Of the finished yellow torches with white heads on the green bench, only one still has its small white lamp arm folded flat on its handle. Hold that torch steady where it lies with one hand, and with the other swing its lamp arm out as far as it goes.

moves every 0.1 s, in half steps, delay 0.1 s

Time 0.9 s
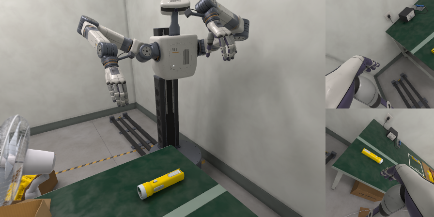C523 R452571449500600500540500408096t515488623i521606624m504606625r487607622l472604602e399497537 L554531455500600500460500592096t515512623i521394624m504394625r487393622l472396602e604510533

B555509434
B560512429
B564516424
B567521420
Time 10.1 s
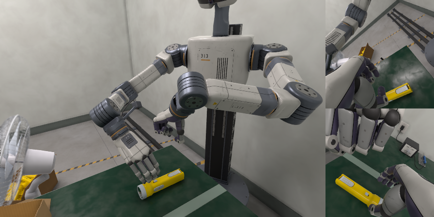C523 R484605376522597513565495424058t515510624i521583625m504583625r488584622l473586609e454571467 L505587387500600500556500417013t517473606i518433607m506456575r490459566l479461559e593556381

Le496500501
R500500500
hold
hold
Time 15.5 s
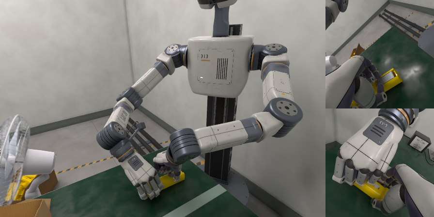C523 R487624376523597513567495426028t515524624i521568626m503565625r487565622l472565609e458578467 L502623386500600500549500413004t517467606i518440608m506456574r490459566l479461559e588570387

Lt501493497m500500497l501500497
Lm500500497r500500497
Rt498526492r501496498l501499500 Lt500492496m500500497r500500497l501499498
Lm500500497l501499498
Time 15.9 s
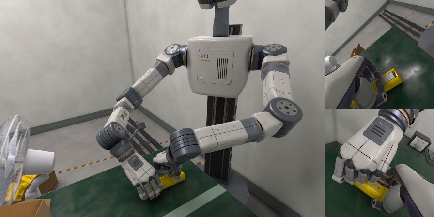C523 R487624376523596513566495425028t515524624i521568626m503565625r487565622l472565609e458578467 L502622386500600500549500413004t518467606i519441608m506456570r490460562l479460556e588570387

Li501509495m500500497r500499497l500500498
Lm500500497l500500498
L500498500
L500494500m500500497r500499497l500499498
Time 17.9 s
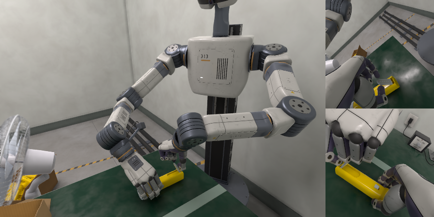C523 R487624376523597513567495426028t514523624i521567626m504565625r487565622l472565609e458578467 L507612388500600500549500413011t517471607i517436609m506455563r490457556l478458551e594568384

L479508488t501495500i501506499m500501511r500502510l501503508
L482518490i501506499
L491522495i500506500
L499522502t500498500i500504500
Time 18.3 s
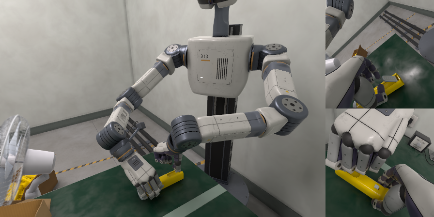C523 R487624376523597513567495426028t514523624i521567626m504565625r487565622l472565609e458578467 L503614387500600501549501413004t518467607i518440608m506457574r490460565l479461559e590567386

L513512507
Rt500527492i500486496m500494498 L525502513t499498500
L530494517t500497500e537500490
L530492517t500500499i500502499
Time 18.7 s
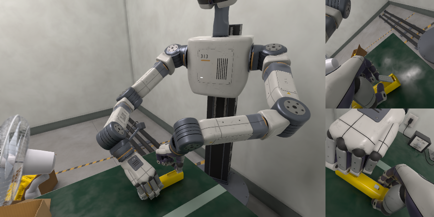C523 R487624376523596513567495426028t514523624i521567626m504565625r487565622l472565609e458578467 L506616388500600500549500413000t517465607i518443608m506456574r490460566l479461559e592569386

L526494516t501498497i501505497m500500497r500500498l500499498
L526500516t501495496i502507496r500500497l501500497
L524504515m500500497r500500497l501499497
L525508513t499501502i499496502m500500502r500500502l500500502
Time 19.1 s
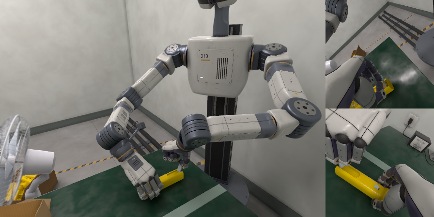C523 R487624376523596513567495426028t514523624i521567626m504565625r487565622l472565609e458578467 L511615391500600500549500413000t518461604i520448605m506456572r490460564l479461557e598569384

L521512512m500500503r500500502l500500502
L519514511r500500502
L514514507t500501501i499498501l500500501
L511510506
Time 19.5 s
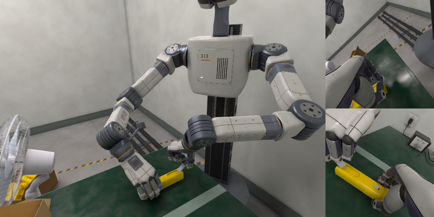C523 R487624376523597513567495426028t514523624i521567626m504565625r487565622l472565609e458578467 L515617394500600500549500413000t517463606i519444607m506456574r490460566l479461559e603571384

L505508504
Rt501527492m501494498l499498500
hold
Li500499502
hold
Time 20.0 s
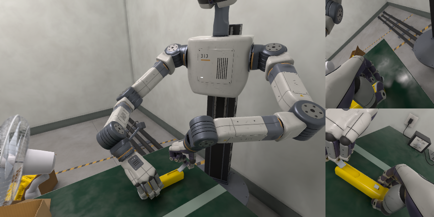C523 R487624376523597513567495426028t514523624i521567626m504565625r487565622l471565609e458578467 L516618394500600500549501413000t517463606i519444607m506456574r490460566l478461559e605572384

Rt501521495i500489497m500495499r500497499 L502504501
Rt500507499i500496499m500498500r500499500l500499500 L502494501i499498502
Rt500499500i500501500m500501500r500501500l500501500 L503482499
Rt499497500i500503500m500504500r500504500l500504500 L503464499i499498502
Rt499496500i500505500m500506500r500505500 L503448497t500506500i499494500
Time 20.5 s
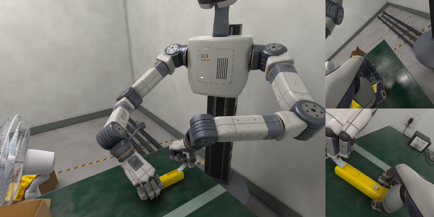C523 R487624376523597513567495426031t515521625i521569626m504566626r487566622l472565609e458578467 L516616394500600500549500413000t517463606i518443609m506456574r490460566l478461559e605571384

Rt500485499i500517499m500515499r500517500l498519500 L504440495t499514500i498485499
R500498500t500489500i500514500m500515500l499518500 L506438494t499513501e505464485
R500484500t501493500i500508500m500510500l501513499 L509438493t499509502i499492499e507466486
R497462501t501500500l502504499 L512438491t500504500
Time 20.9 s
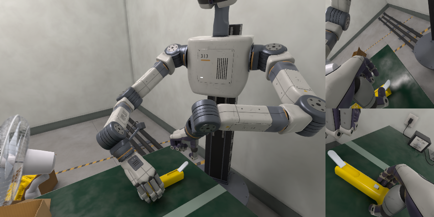C523 R487624376523597513567495426058t514509624i521584625m504582625r487582622l470584610e458578467 L517604393500600500549500413018t517476607i517429608m506456574r490460566l478461559e605567382

R493434502 L513440492
R487416506t500501500 L516442491
R480406510 L517442489
R469410515e471458509 L517444489
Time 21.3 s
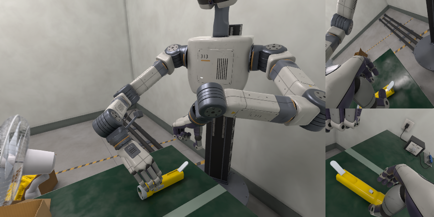C523 R485611377522597513567494426058t515510624i521583626m504583625r487583622l472586609e455575467 L520593391500600500549500413021t517478607i517428608m506456574r490460566l478461559e607561380

R465424515 L515452488
R467444514 L513462492
R481470510 L508480494
L503492497
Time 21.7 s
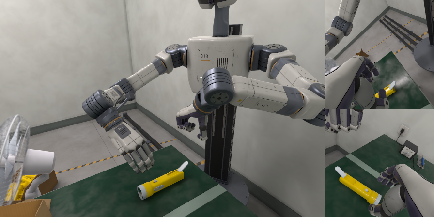C523 R479597380522597513567494426058t515510625i521583626m504583625r487583622l472586609e450568469 L523584390500600500549500413021t517478607i517428608m506456574r490460566l478461559e609557379

hold
hold
hold
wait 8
R498500499
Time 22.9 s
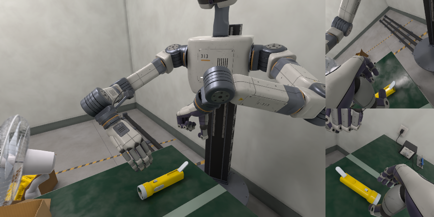C523 R479597380523597513567495426058t515510625i521583626m504583625r487583622l472586609e450567469 L523584389500600500549500413021t517478607i517428608m506456574r490460566l478461559e609556379

hold
hold
hold
hold
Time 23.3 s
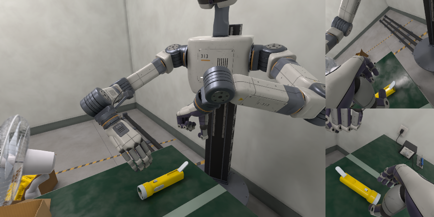C523 R478597380523597513567495426058t515510625i521583626m504583625r487583622l472586609e450567469 L523584389500600500549500413021t517478607i517428608m506456574r490460566l478461559e609556379

done
